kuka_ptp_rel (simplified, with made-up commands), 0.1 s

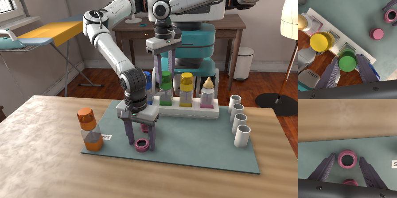R joints 85 15 -110 61 -83 70 -122, 563 -113 26, 0 0 -100, -20 -98 0, 70. L joints 109 2 -104 103 -74 73 -37, 334 -58 173, 0 0 -100, 73 -68 0, 50. Torso joints 373. Base. Camera 1050 57 558, -80 -21 -56, -21 98 -7

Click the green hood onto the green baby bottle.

L: PTP_REL {A1 -0.25, A2 -0.11, A3 -0.24, A4 -0.03, A5 -0.28, A6 -0.22, A7 0.08}
L: GRIP(36.1)
